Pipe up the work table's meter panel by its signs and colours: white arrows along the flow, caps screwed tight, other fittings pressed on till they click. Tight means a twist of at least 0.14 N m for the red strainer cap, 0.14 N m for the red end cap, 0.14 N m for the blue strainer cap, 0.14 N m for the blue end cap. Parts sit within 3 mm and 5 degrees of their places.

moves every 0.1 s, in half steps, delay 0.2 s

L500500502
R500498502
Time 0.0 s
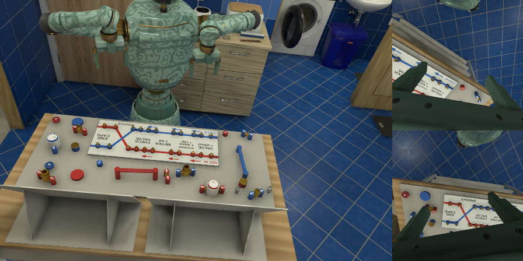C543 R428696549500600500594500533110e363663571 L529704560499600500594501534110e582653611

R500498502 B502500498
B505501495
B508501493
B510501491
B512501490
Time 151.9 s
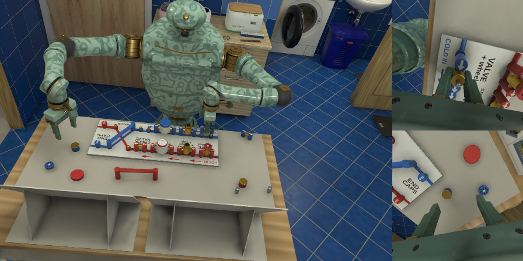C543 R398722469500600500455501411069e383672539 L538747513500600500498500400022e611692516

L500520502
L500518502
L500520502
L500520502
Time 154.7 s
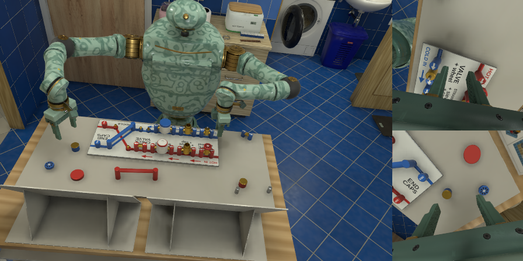C543 R398722468500600500455501411069e383672539 L554736495499600500513500401035e621686525

L579512411498476498500
L579514411498478498500
L579512411498478498500
L579512411498476498500
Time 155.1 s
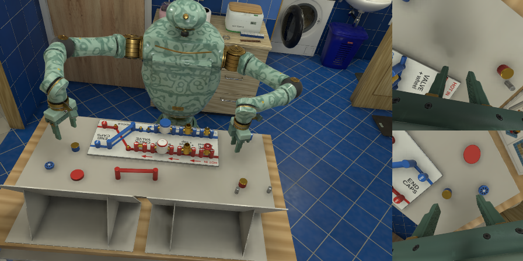C543 R398722468500600500455500411069e383672539 L571738476499600500531501405035e623688527

L577512411498476500500
L577514413498478498500
L573518418498478498500
L568518424498480498500
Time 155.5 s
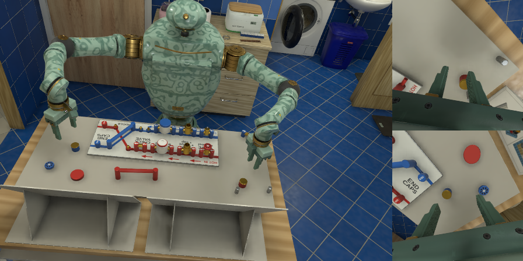C543 R398722468500600500455500411069e383672539 L588741457499600501547501412035e617690522

L548522444498486498500
L529524467498492498500
L514516486498496498500
hold
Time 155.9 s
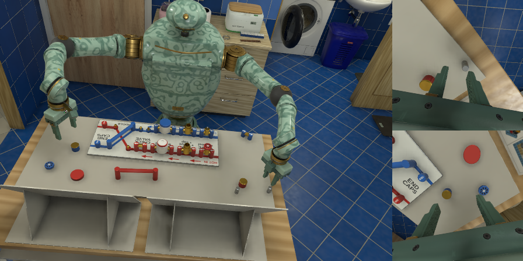C543 R398722468500600500455500411069e383672539 L600745443499600501557501418035e608693514

hold
hold
L498512498
L498524496
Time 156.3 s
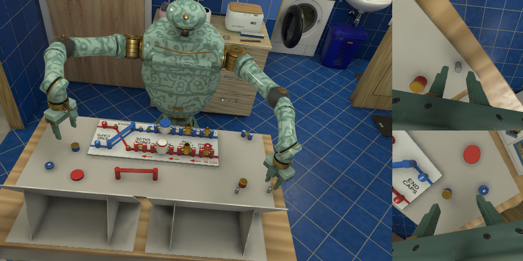C543 R398722468500600500455501411069e383672539 L601747442500600500558500419035e607693514

L498528496
L500526500
L500516500
L500508502
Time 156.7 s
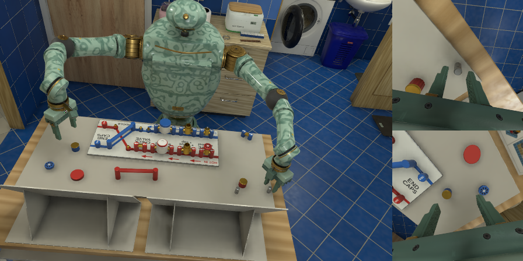C543 R398722468500600500455501411069e383672539 L601752441500600500558500419035e606696513

hold
hold
hold
L500498500500500500465
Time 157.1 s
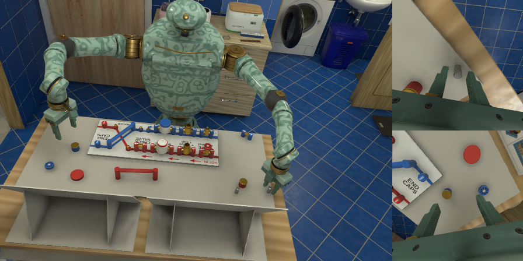C543 R398722468500600500455501411069e383672539 L601754441500600500558500419035e606696513

hold
hold
hold
hold
hold
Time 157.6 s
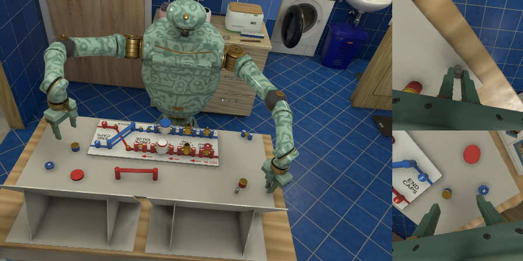C543 R398722468500600500455501411069e383672539 L601753441500600500558500419014e606696513

L494482504500498500500
L482464509500496500500
L453456524500490500500
L423456538500484500500
L404464549500478500500
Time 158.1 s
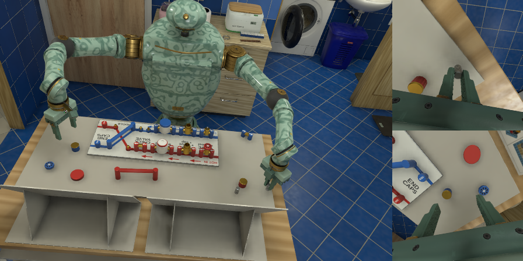C543 R398722468500600500455501411069e383672539 L596747443500600499561500421014e608694515

L394470553500476500500
L390474556502476502500
L390474556502476502500
L390474556500476502500
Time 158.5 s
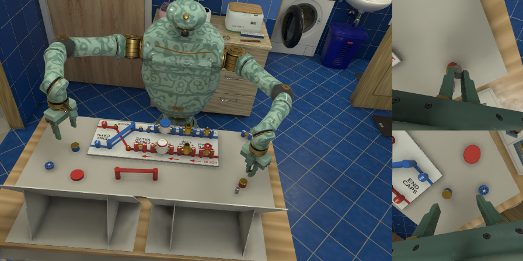C543 R398722468500600500455501411069e383672539 L574741454501600499574499433014e611689517

L390474556500476502500
L388474554502476502500
L388474554502476500500
L388474554500476500500
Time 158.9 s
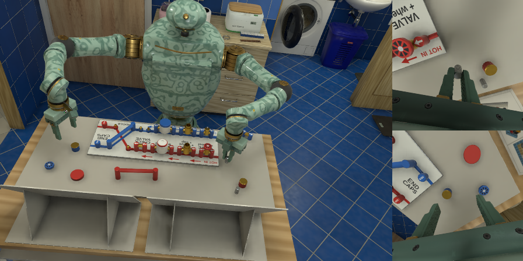C543 R398722469500600500455501411069e383672539 L550735466500600500585500447014e606683513

L390476554500476502500
L396478553500478502500
L404484549500480502500
L427496536500484502500
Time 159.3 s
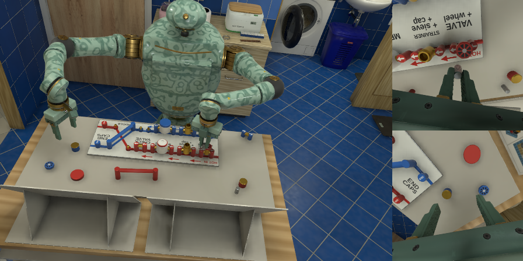C543 R398722468500600500455501411069e383672539 L527730477501600500593499463014e592675508

L453506524500490502500
L478508511
hold
hold
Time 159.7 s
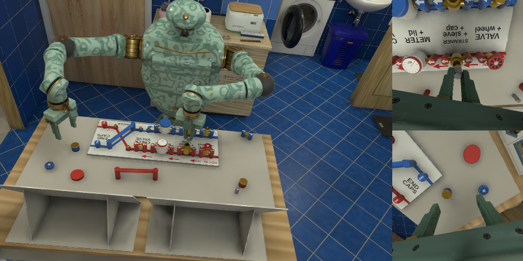C543 R398722468500600500455501411069e383672539 L515731483500600500596500470014e584673506

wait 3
L500502502
L500508502
L502512500
L502510500
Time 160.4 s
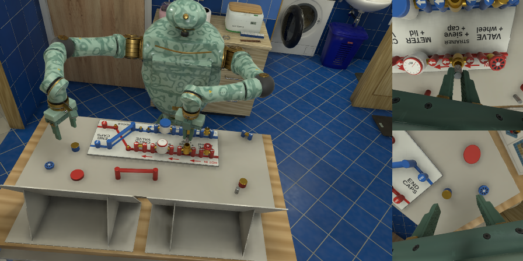C543 R398722468500600500455501411069e383672539 L515731483500600500595500470014e584673506

L500510500
L500510502
L500510502
L500510500
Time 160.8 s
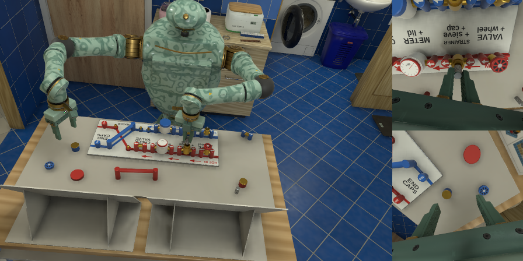C543 R398722468500600500455501411069e383672539 L515734483500600500595500470014e584675505

L500510500
L500510502
L500510502
L502510502
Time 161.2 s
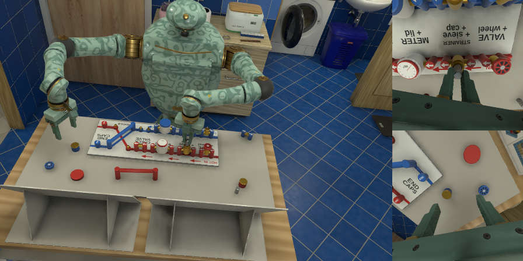C543 R398722468500600500455501411069e383672539 L515737483500600500595500470014e584676505

L502510502
L500510500
L500506500
hold
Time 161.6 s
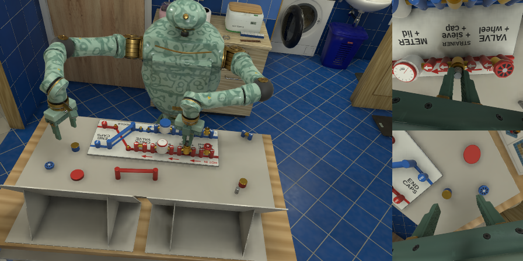C543 R398722468500600500455501411069e383672539 L516739483500600500595500470014e585678505

L500500502
hold
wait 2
L500500500500498500513
hold
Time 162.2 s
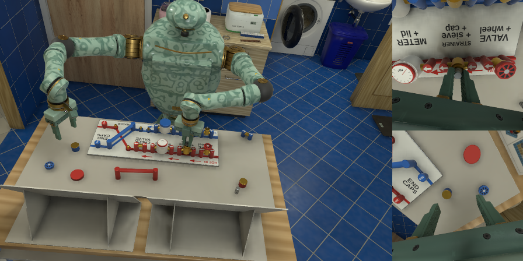C543 R398722468500600500455501411069e383672539 L515740483500600500595500470014e585678505

hold
L500494502
L502478502
L510462496500500500524
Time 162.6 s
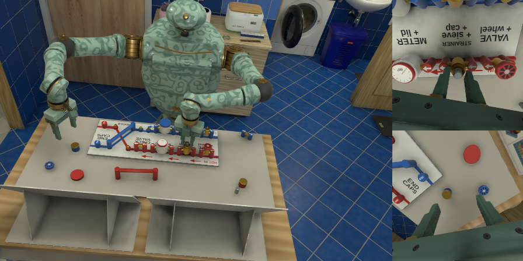C543 R398722468500600500455501411069e383672539 L515740483500600500596500471027e584678505

L541466477500492500500
L577480458500482500500
L600500445500476500500
L608514441500474498500
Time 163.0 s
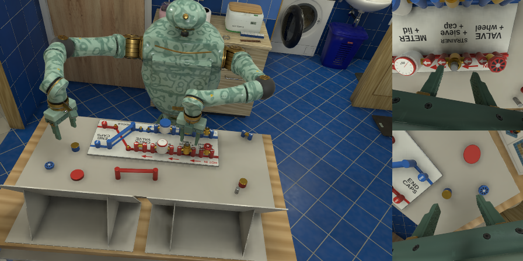C543 R398722469500600500455501411069e383672539 L521734479500600500597500475051e591675507

L608522441500474498500
L606524441500476500500
L608524441500476500500
L608522441498476498500
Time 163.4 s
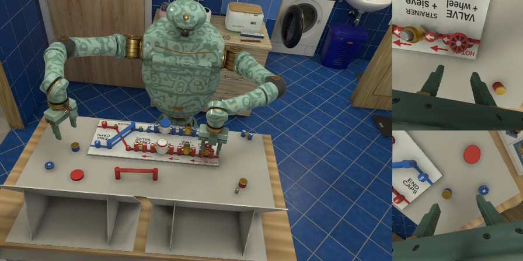C543 R398722468500600500455501411069e383672539 L544737466500600500600500494051e602679512

L602526443498476498500
L592528447500478498500
L569528462500484498500
L541526477498490500500
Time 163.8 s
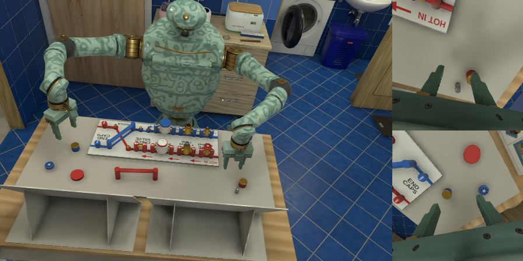C543 R398722469500600500455500411069e383672539 L567743453500600500599500512051e606684514

L518514489
hold
hold
hold
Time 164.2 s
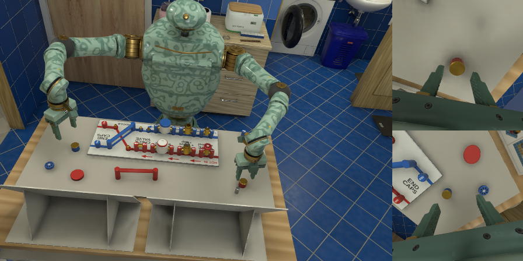C543 R398722468500600500455501411069e383672539 L575747448500600500598500518051e607686514

L498508500
L498520500
L498532500
L500538500
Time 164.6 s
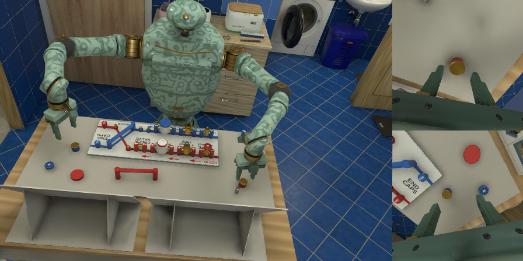C543 R398722469500600500455501411069e383672539 L575748448500600500598500518051e606687513

L498534500
L500522500
L500512502
L500506502
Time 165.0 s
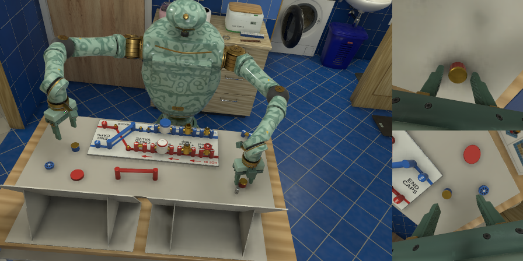C543 R398722468500600500455501411069e383672539 L575756448500600500598500518051e606691513

hold
hold
L500498502500500500469
hold
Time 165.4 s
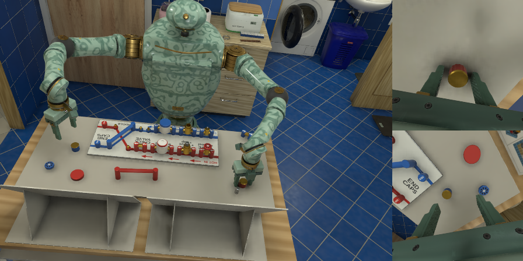C543 R398722468500600500455501411069e383672539 L575757448500600500598500518051e606692513

hold
hold
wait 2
L496484502
L488468506500496500500
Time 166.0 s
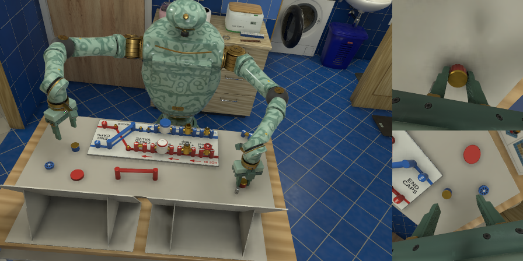C543 R398722468500600500455501411069e383672539 L575757448500600500598500518032e606692513

L465456521500490500500
L441452536500486500500
L425452546500482500500
L414458551500478500500
